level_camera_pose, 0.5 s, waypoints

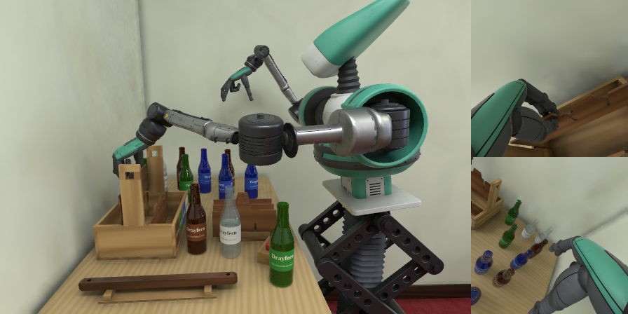R 8 38 1355, 0 100 0, -100 0 -3, 96, tips 15 -12 123, 23 106 124, 6 106 125, -10 40 66, -21 39 60. L -316 256 886, -4 99 12, 100 3 9, 0, tips 15 -39 124, 24 -52 125, 6 -53 125, -11 -43 56, -22 -42 51. Base. Camera 1238, 0 21 98, 100 1 0
R502510589500600500400500497096t500500500i500500500m500500500r500500500l500500500 L421564472496599512600503509000t500500500i500500500m500500500r500500500l500500500 B500500500

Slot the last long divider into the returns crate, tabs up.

Ri499500500m499500500 L421565471t502484494i498508497m500506497l501500500
